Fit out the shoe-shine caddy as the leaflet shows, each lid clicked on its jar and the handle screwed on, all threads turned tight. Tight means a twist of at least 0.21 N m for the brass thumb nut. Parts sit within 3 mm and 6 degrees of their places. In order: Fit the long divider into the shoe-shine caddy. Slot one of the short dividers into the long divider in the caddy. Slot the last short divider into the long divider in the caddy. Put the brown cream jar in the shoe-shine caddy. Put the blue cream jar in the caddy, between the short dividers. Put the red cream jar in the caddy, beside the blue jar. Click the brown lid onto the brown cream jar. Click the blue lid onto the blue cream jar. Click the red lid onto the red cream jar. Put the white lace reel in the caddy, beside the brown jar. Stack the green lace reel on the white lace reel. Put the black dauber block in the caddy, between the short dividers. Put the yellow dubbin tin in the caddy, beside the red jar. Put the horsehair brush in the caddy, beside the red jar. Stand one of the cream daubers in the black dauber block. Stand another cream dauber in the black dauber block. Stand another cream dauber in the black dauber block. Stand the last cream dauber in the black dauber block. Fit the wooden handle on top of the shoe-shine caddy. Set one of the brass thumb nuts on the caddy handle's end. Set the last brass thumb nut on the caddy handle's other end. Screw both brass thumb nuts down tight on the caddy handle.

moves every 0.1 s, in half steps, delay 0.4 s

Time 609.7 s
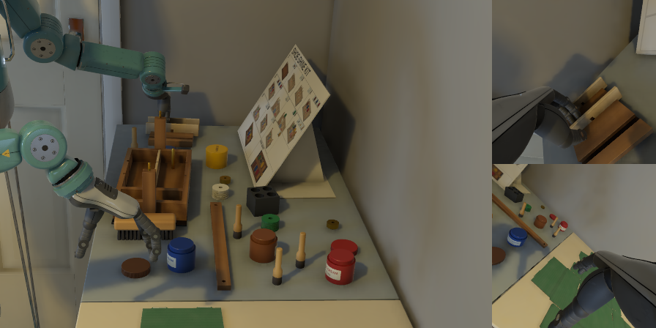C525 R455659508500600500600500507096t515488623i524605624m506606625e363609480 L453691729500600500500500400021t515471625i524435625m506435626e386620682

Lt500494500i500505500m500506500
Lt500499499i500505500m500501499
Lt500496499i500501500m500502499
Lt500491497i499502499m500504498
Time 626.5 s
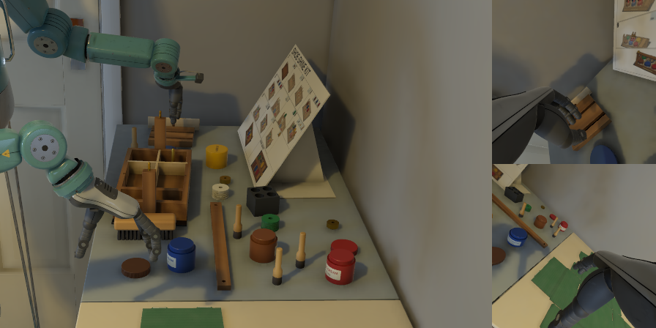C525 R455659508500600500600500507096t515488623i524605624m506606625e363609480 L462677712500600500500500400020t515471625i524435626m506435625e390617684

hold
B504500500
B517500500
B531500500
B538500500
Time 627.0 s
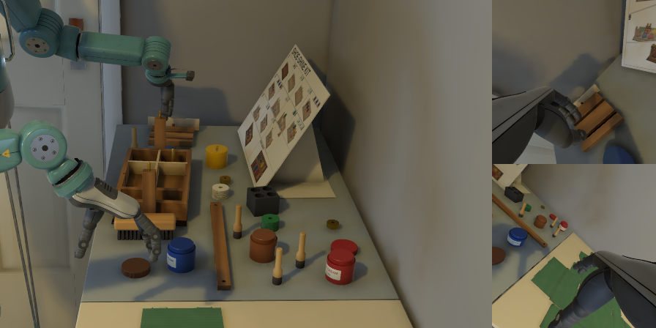C525 R455659508500600500600500507096t515488623i524605624m506606625e363609480 L456677716500600500500500400020t515471625i524435626m506435625e384618687

B534500500
B521500500
hold
hold
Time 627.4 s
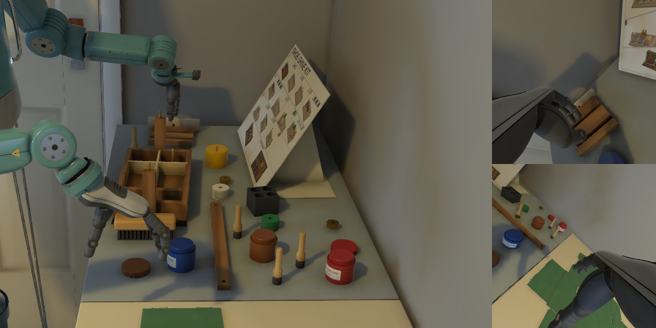C525 R461659508500600500600500507096t515488623i524605624m506606625e370609480 L463677716500600500500500400020t515471625i524435626m506435625e390618688

hold
hold
hold
hold
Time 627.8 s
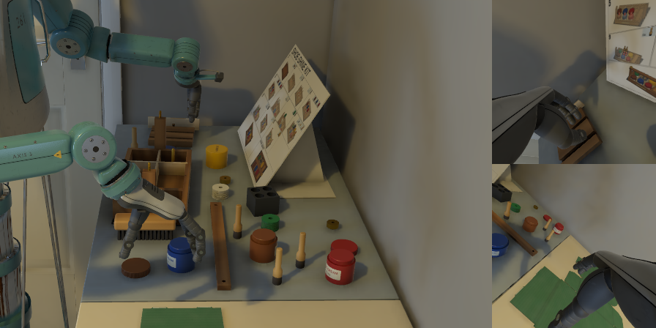C525 R473659509500600500600500507096t515488623i524605624m506606625e380609481 L474678717499600500500500400020t515471625i524435626m506435625e401618689

hold
L495502516
L491506537
L484508558
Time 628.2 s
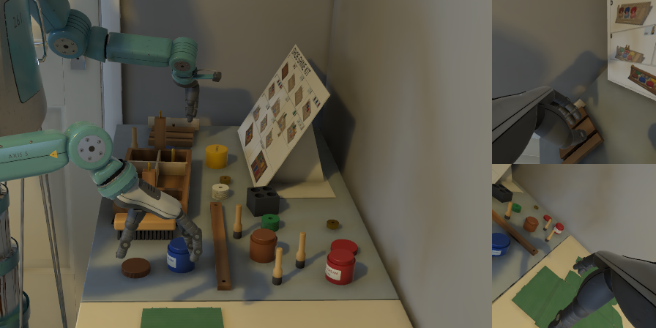C525 R472659509500600500600500507096t515488623i524605624m506606625e380609481 L473678717500600500500500400020t515471625i524435626m506435625e400618689

L480510573500502500500
L478510577
L481510570502502499500
L484508555
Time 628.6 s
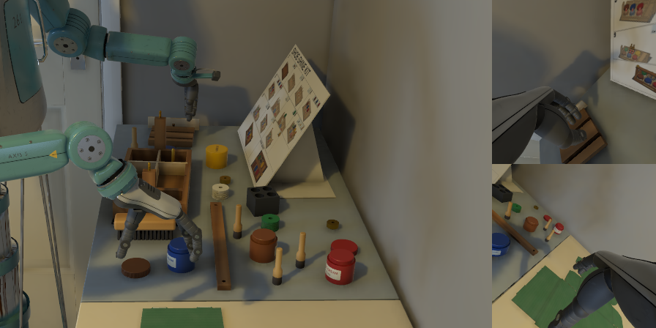C525 R472659509500600500600500507096t515488623i524605624m506606625e380609481 L472678721500600500501500400020t515471625i524435626m506435625e400618690

L489506538
L496504518
hold
hold
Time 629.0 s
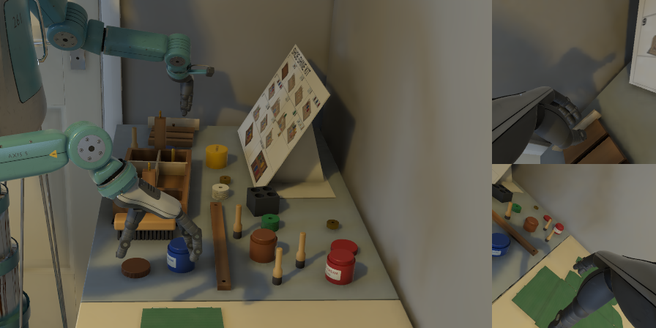C525 R472659509500600500600500507096t515488623i524605624m506606625e380609481 L468680736500600500499500400020t515471625i524435626m506435625e397615696

hold
L499520498500498500500
L497540500500496500500
L499546498500496500500
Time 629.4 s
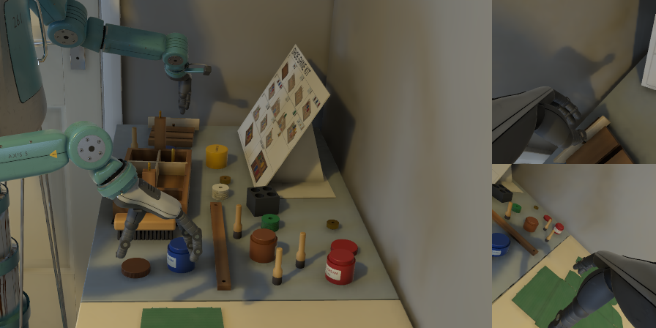C525 R472659509500600500600500507096t515488623i524605624m506606625e380609481 L466681741500600500499500400020t515471625i524435626m506435625e397614697

L499540498
L500522500
L500508500
hold
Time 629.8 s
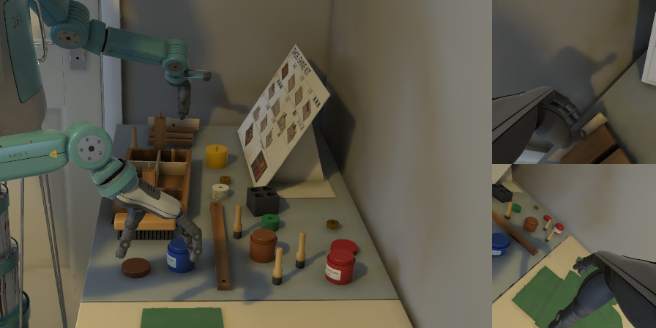C525 R472659509500600500600500507096t515488623i524605624m506606625e380609481 L466687741500600500501500400020t515471625i524435626m506435625e399614695

hold
L500498497500502500500
hold
L500500497500504500500
L502500496
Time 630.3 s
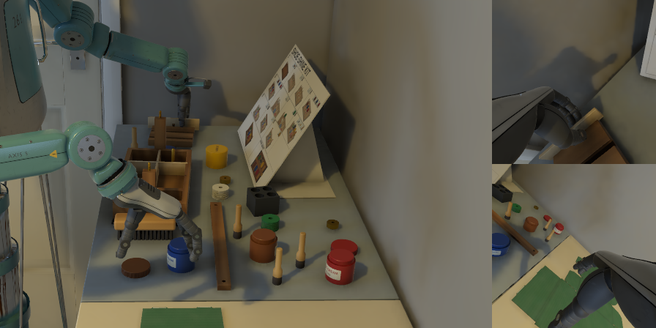C525 R472659509500600500600500507096t515488623i524605624m506606625e380609481 L466691741500600500502500400020t515471625i524435626m506435625e402614693

L500500497500502500500t500494500i500505500m500504500
hold
Lt500494500i500506500m500505500
Lt500494500i500506500m500505500
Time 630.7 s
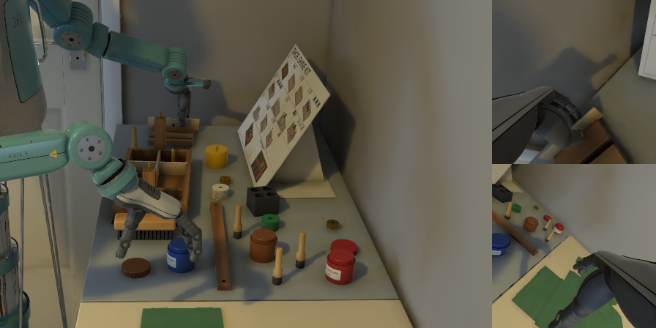C525 R472659509500600500600500507096t515488623i524605624m506606625e380609481 L466691740500600500500500400020t515471625i524435626m506435625e401615693

Lt500495500i500506500m500505500
Lt500495500i500506500m500505500
Lt500499499i500501499m500505500
Lt501495499i500503499m500501500
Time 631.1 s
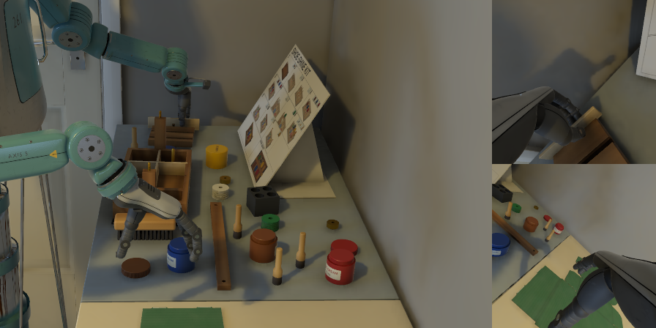C525 R472659509500600500600500507096t515488623i524605624m506606625e380609481 L466691740500600500499500400012t515466625i524440626m506439625e401615693

Lt501490497i499505498m500501498
Lt501486496i499507498m500503498
L502488499t501486495i498508497m500505497
L503466498500502500500
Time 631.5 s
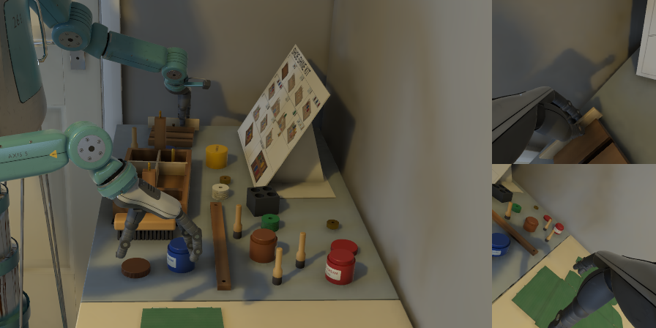C525 R472659509500600500600500507096t515488623i524605624m506606625e380609481 L466690740500600500499500400003t515463625i524445626m506444626e401615693

L509456488500510500500
L521464474500520500500
L529476463498528501500e490498510
L534484456497534500500
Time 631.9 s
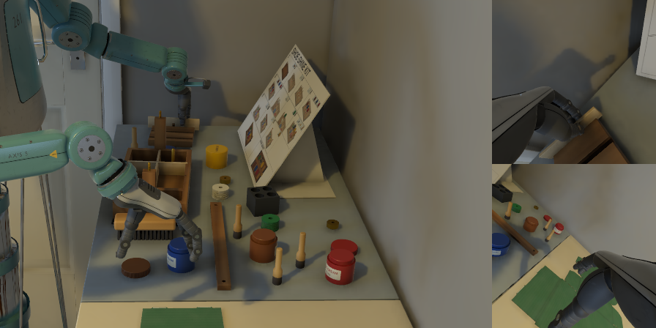C525 R472659509500600500600500507096t515488623i524605624m506606625e380609481 L466690740500600500499500400001t515461625i525445626m507444625e401615694

L535488453499536498500
L534488452500538500500
L534486452500538500500
L530486454499538498500
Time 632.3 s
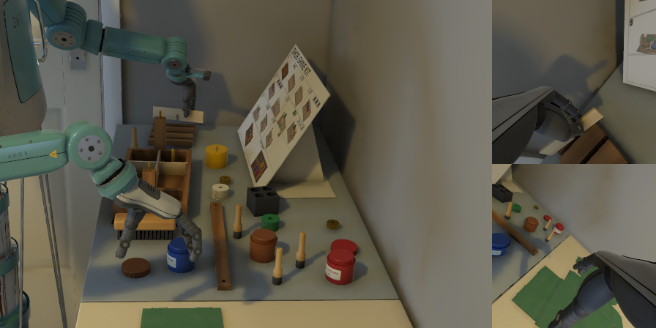C525 R472659509500600500600500507096t515488623i524605624m506606625e380609481 L470682735500600500486500401001t515461625i524445626m507444625e397615696

L528486454499538498500
L525486453498538501500
L522486453498538501500
L520486454499536498500
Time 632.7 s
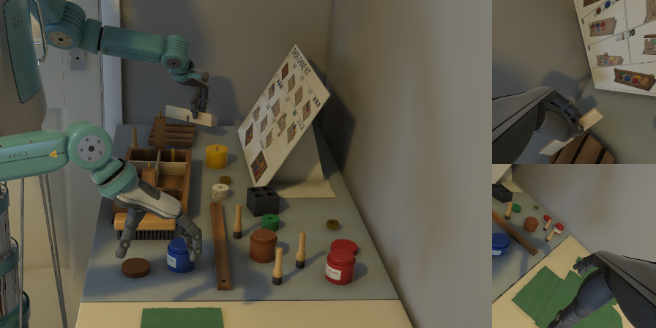C525 R472659509500600500600500507096t515488623i524605624m506606625e380609481 L478679725500600500459500409001t515461625i524445626m507444625e396615697

L518488454499536498500
L516486455499538498500
L514488456497538500500t503487495m499506497
L512492456497538500500e499486516
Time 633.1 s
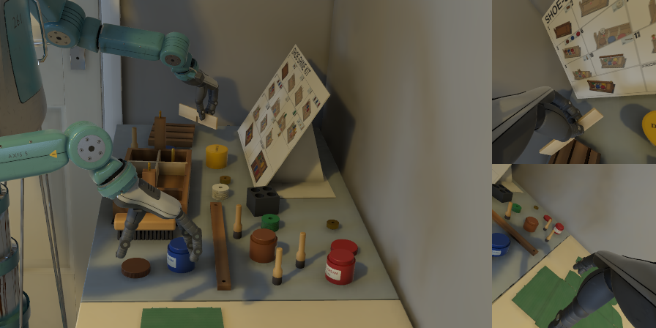C525 R472659509500600500600500507096t515488623i524605624m506606625e380609481 L483676715500600499435499424001t515461625i524445626m507444625e395615698

L509494456500538500500
L507496457500538500500
L504498459499538498500
L501498459499536498500
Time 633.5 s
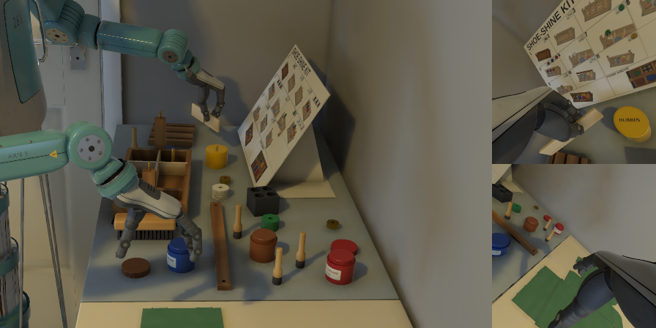C525 R472659509500600500600500507096t515488623i524605624m506606625e380609481 L486674705500600499417499445001t515461624i524445626m507444625e394613700

L500500457497536500500
L498498458497538500500
L496498458499538498500
L493498458499538498500
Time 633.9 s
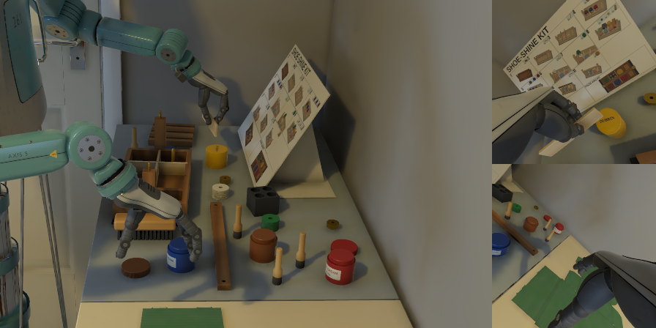C525 R472659509500600500600500507096t515488623i524605624m506606625e380609481 L488673696500600499405500470001t515461624i524445626m506444625e394611702

L490500460500538500500
L490500460500538500500
L487498460497538500500
L485498461497536500500
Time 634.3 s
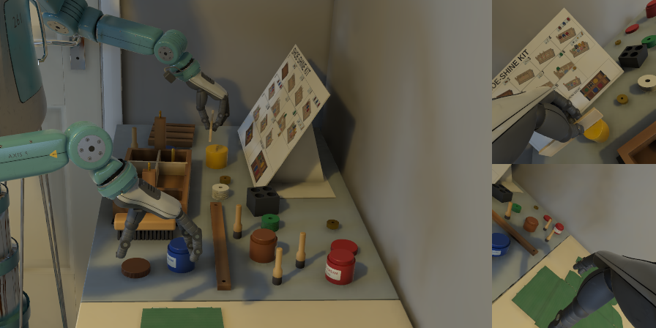C525 R472659509500600500600500507096t515488623i524605624m506606625e380609481 L488672686500600498400500498001t515461624i524445626m506444625e394609705

L482498461499536498500
L480498460499538498500
L476500463500538500500
L476500463500538500500
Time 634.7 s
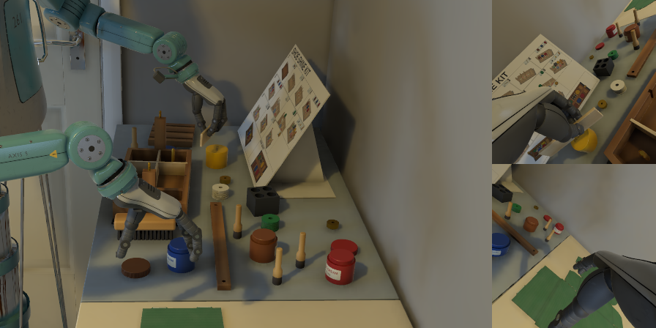C525 R472659509500600500600500507096t515488623i524605624m506606625e380609481 L485672678500600498403501526001t515461624i524445626m506444625e396606707

L474498462499538498500
L471498462497538500500
L466500463498538501500
L466502463500538500500
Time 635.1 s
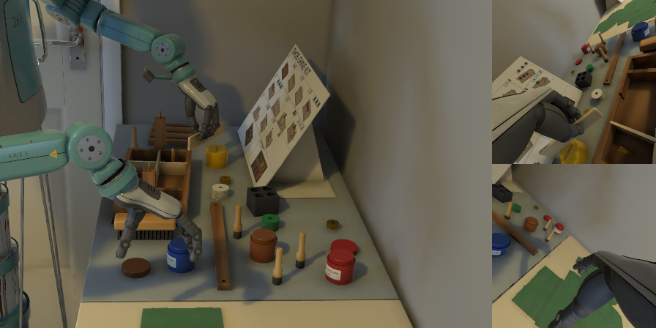C525 R472659509500600500600500507096t515488623i524605624m506606625e380609481 L481672669500600497414502551001t515461624i524445626m506444625e396604708

L465506464499538498500
L462506464499538498500
L458506464499538498500
L458506464499536498500
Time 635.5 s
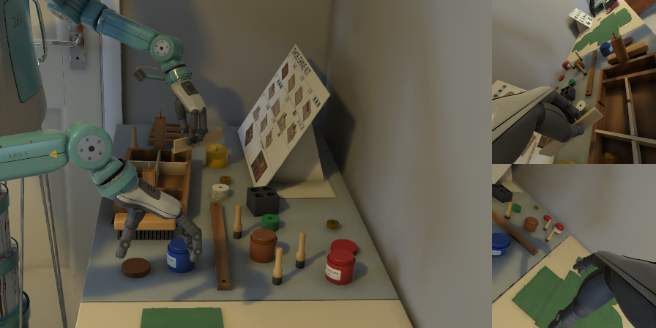C525 R472659509500600500600500507096t515488623i524605624m506606625e380609481 L475672661500600497432503573001t515461624i524445626m506444625e397603709

L455506464500536500500
L452506464500538500500
L453508468499538498500
L451508469499536498500
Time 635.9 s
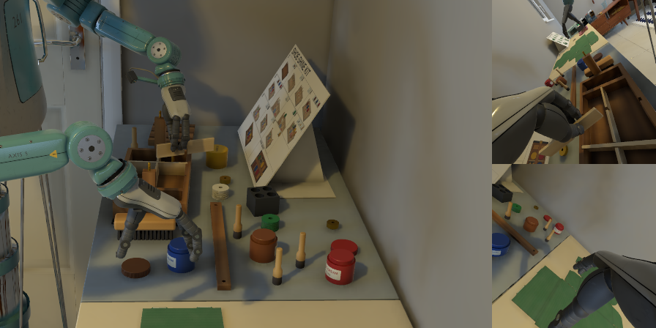C525 R472659509500600500600500507096t515488623i524605624m506606625e380609481 L466673653501600496455504589001t515461624i524445626m506444625e397604708

L458514474500528500500
L471520482500520500500
L483520491500512500500
hold
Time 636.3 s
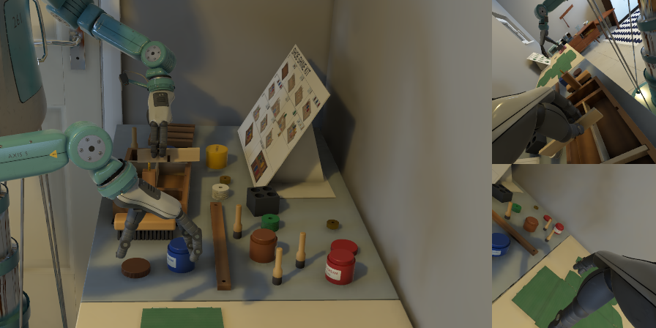C525 R472659509500600500600500507096t515488623i524605624m506606625e380609481 L457674646501600496482504598001t515461624i524445626m506444625e397605707

hold
hold
L503502500498496501500
L504506502500492503500
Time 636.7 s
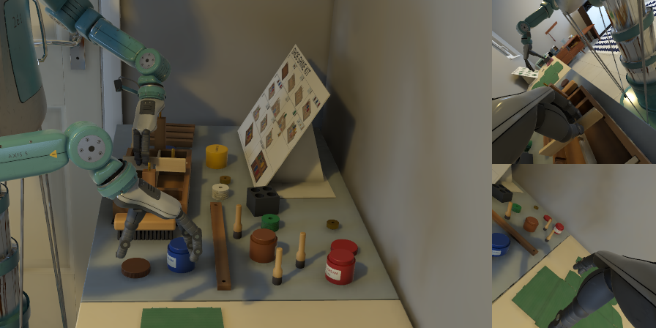C525 R472659509500600500600500507096t515488623i524605624m506606625e380609481 L450678642501600495497505600001t515461624i524445626m506444625e397607705

L504506502500492503500
L504504502498492501500
hold
L500502500
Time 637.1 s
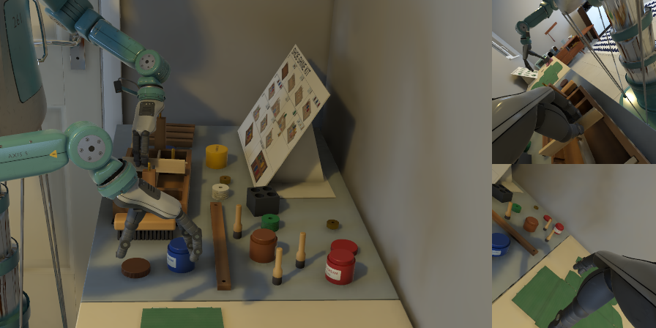C525 R472659509500600500600500507096t515488623i524605624m506606625e380609481 L450678642500600495498505600001t515461624i524445626m506444625e397607705

hold
hold
hold
L500502500
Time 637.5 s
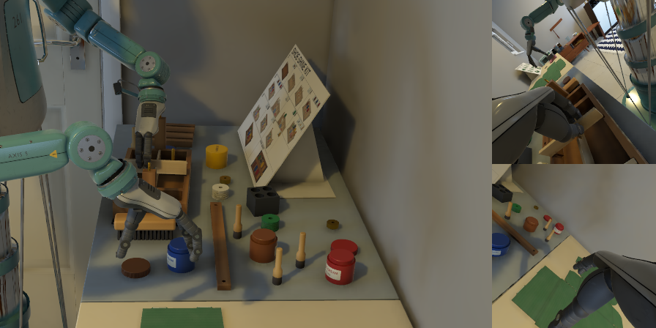C525 R472659509500600500600500507096t515488623i524605624m506606625e380609481 L450679642499600494492506600001t515461624i524445626m506444625e396608705

L500504500
L499506498
L499506498
L500506500
L500504500
hold
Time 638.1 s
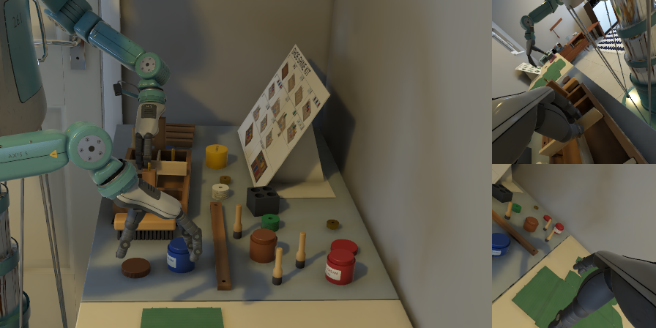C525 R472659509500600500600500507096t515488623i524605624m506606625e380609481 L450680642499600494492505600001t515461624i524445626m506444625e396608705

hold
L500512500t503485495i498509497m499507497
L500520500t504480492i497512495m499510495
L500516503t504479492
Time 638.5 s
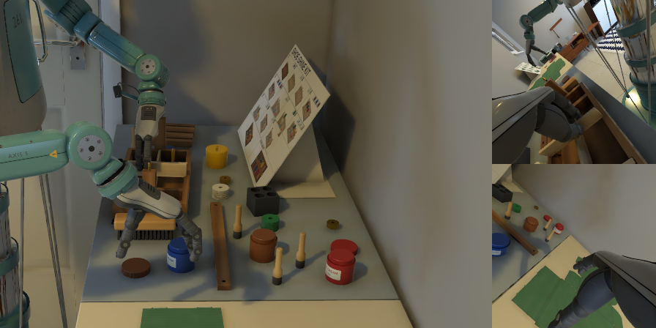C525 R472659509500600500600500507096t515488623i524605624m506606625e380609481 L450681642499600494492506600001t515461624i524445626m506444625e396608704

L501508504
L500504503t504478491
L496502501
L496502498
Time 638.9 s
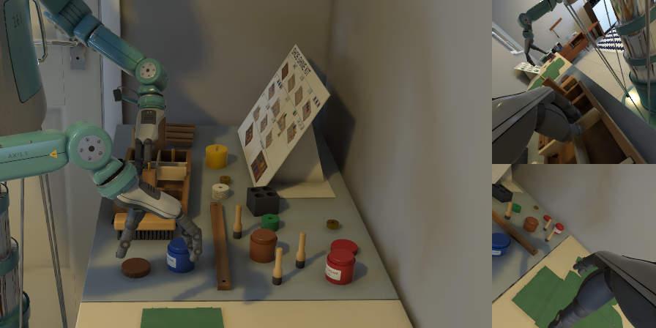C525 R472659509500600500600500507096t515488623i524605624m506606625e380609481 L450684642499600494492506600001t515461624i524446626m506444625e396609703

L499502496
L502502496
L503504498
L503508500
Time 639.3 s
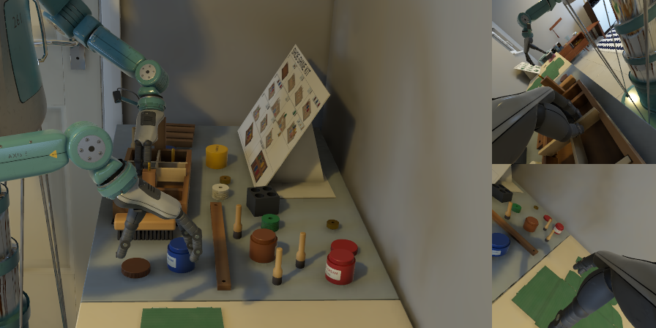C525 R472659509500600500600500507096t515488623i524605624m506606625e380609481 L450685642499600494492506600000t515460624i524446626m506444625e396610703

L501512502
L498516501
L498516501
L500510500
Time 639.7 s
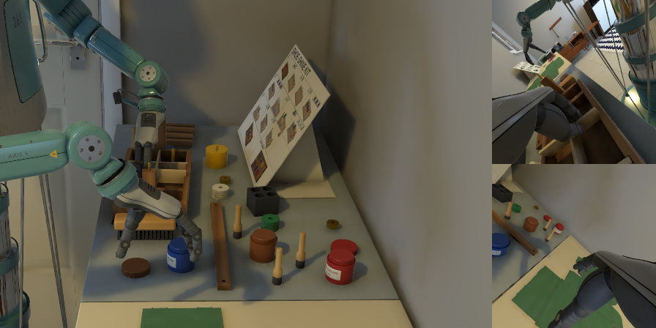C525 R472659509500600500600500507096t515488623i524605624m506606625e380609481 L450685642499600495492505600000t515460624i524446626m506444625e397610702

hold
hold
L500500500
Lt503484494i497509496m500507496
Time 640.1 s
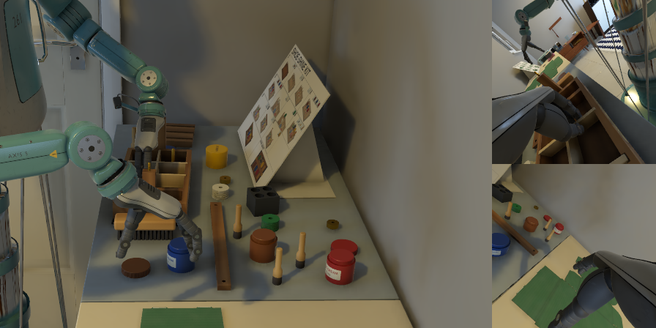C525 R472659509500600500600500507096t515488623i524605624m506606625e380609481 L450689642499600494492505600000t515460624i524446626m506444625e397611701

Lt501494498i499503499m500502499
Lt500501500i500499500m500499500
Lt500501500
Lt500502500i500498500m500498500
Lt500502500i500498500m500498500
Lt500504500i500496500m500496500
Li500496500m500498500
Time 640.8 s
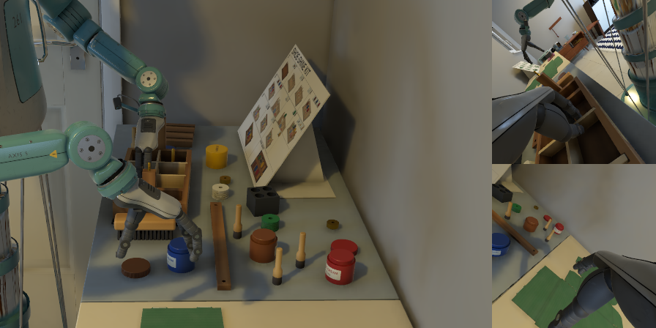C525 R472659509500600500600500507096t515488623i524605624m506606625e380609481 L450689642499600494492506600003t515462625i524444626m506443625e397611701

hold
Lt501501500i500499500
R502500503500498500500 L500496500
R511502517500492500500 L503474500500498500500
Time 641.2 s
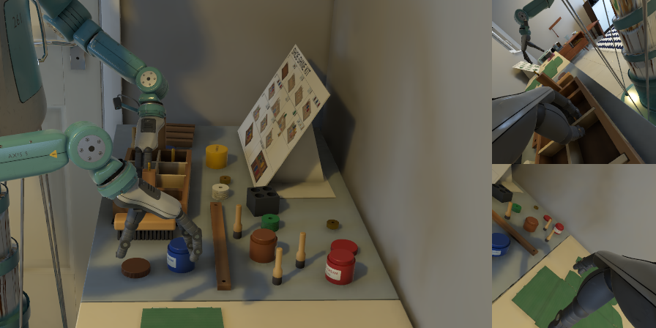C525 R472659509500600500600500507096t515488623i524605624m506606625e380609481 L450689642499600494492505600010t514465625i524441626m506440625e397611701

R522504536500482500500t500502501i500494501m500497500 L507452502500496500500e504476525
R534506555500472500500t500508501i500489501m500492500 L524450512502488499500
R544508567500466500500t500512501i500486501m500488500 L544458522502478499500
R549510574500462500500t500513501i500488500m500488500 L560466530503470498500
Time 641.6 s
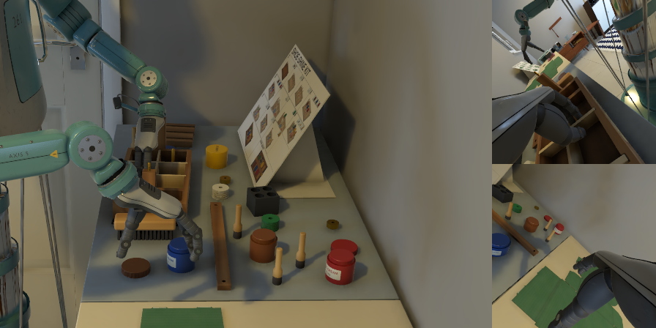C525 R472659510500600500600500509096t515488623i524605624m506606625e380609481 L450688642499600494492506600012t515467625i524439626m506440625e397611701

R547508575500462500500i500496500m500488500 L565472533502464496500
R546506573502462499500i500496500m500495500 L562476536502462496500
R546508573502462499500t500503498m500495500 L558478536501462494500
R546508573502462499500t500498500 L551478537502462493500
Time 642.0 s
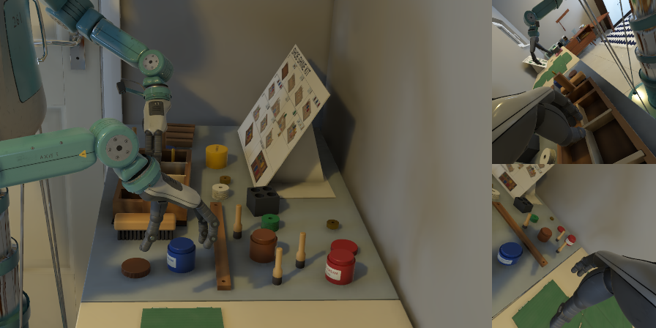C525 R480661522500600500596500530083t515496624i524592626m506596625e390611483 L457678645501600496480504598012t515467625i524439626m506440625e397607705

R543506570500464500500t500512500i499492500m500490499 L542478536502462493500
R534504555500472500500t500503500i500499500m500499500 L537476535501462494500
R522504536500482500500t500510500i500496500m500496500 L531476534501462494500
R511502517502492499500t500497499i500503499m500504500 L524476535500462493500
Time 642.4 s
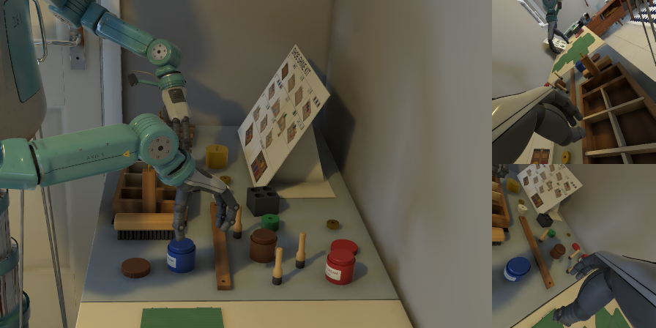C525 R490663538500600500583500555067t515505625i524587626m506587625e405613490 L470673652505600498454504589012t515467625i524439626m506440625e399605707

L517476535500462493500
R502500499500500500500i500503500 L509476536500462493500
L504478535500462493500
R500500500 L497478535498462494500
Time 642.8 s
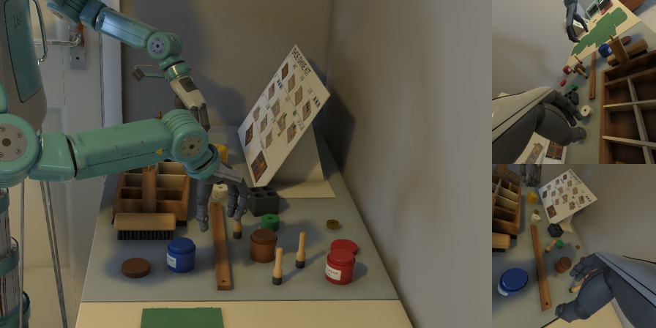C525 R496664548500600500572500570056t515512625i524583626m506583625e416612498 L478668660509600501431506572012t515467625i524439626m506440625e397603709

L491478534497462492500
L484476535498462491500
R500500500 L478476534498462491500
L474478535497464492500
